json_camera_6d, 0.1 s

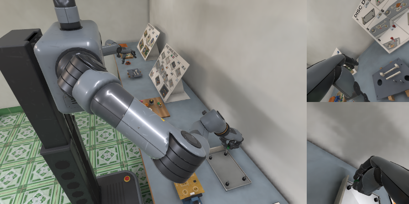R 348 202 812, 7 79 60, 99 -12 4, 6, tips 16 36 123, 24 57 124, 6 59 124, -14 43 57. L -205 -358 1458, 5 51 86, -81 52 -26, 96, tips 17 13 122, 29 -106 123, 6 -107 125, -18 -107 121. Base. Camera 714, 0 -80 -60
{"right": {"position": [0.348, 0.202, 0.812], "rotation": [-0.109, -0.595, 0.796, 0.991, -0.123, 0.043], "gripper": 0.006, "thumb": [0.016, 0.036, 0.123], "index": [0.024, 0.057, 0.124], "middle": [0.006, 0.059, 0.124], "ring": [-0.014, 0.043, 0.057]}, "left": {"position": [-0.205, -0.358, 1.458], "rotation": [0.585, 0.681, -0.441, -0.809, 0.525, -0.264], "gripper": 0.096, "thumb": [0.017, 0.013, 0.122], "index": [0.029, -0.106, 0.123], "middle": [0.006, -0.107, 0.125], "ring": [-0.018, -0.107, 0.121]}, "base": [0.000, 0.000, 0.000]}

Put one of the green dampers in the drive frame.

{"right": {"position": [0.347, 0.202, 0.811], "rotation": [-0.109, -0.595, 0.796, 0.991, -0.125, 0.041], "gripper": 0.000, "thumb": [0.017, 0.042, 0.121], "index": [0.024, 0.054, 0.123], "middle": [0.006, 0.055, 0.122], "ring": [-0.013, 0.043, 0.057]}, "left": {"position": [-0.205, -0.358, 1.458], "rotation": [0.585, 0.681, -0.441, -0.809, 0.525, -0.263], "gripper": 0.096, "thumb": [0.017, 0.013, 0.122], "index": [0.029, -0.106, 0.124], "middle": [0.006, -0.107, 0.125], "ring": [-0.018, -0.107, 0.121]}, "base": [0.000, 0.000, 0.000]}
